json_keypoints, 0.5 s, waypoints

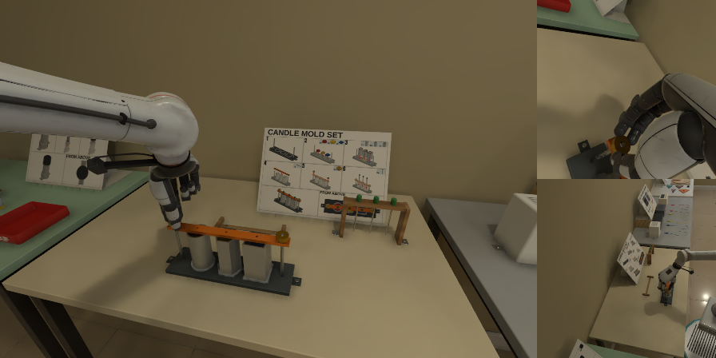R 466 127 144, 0 0 -100, 56 83 0, 20, tips 21 46 176, 34 88 177, 9 87 177, -14 57 91, -30 56 81. Base. Camera 157 -332 495, 77 46 -44, 51 -86 -2
{"arm": {"points": [466.0, 127.6, 264.1, 454.8, 110.8, 144.1, 477.2, 144.0, 144.0], "thumb": [20.9, 45.8, 175.7], "index": [33.7, 87.8, 177.3], "middle": [8.5, 86.6, 176.6], "ring": [-13.9, 57.2, 90.7], "little": [-30.0, 56.3, 81.4]}, "base": [0.0, 0.0, 0.000]}

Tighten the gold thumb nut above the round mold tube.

{"arm": {"points": [465.6, 128.6, 264.5, 454.9, 122.8, 144.5, 475.2, 133.9, 144.4], "thumb": [26.8, 79.9, 163.1], "index": [30.9, 71.4, 172.3], "middle": [7.5, 71.2, 170.5], "ring": [-13.8, 58.2, 83.1], "little": [-29.7, 58.1, 75.3]}}
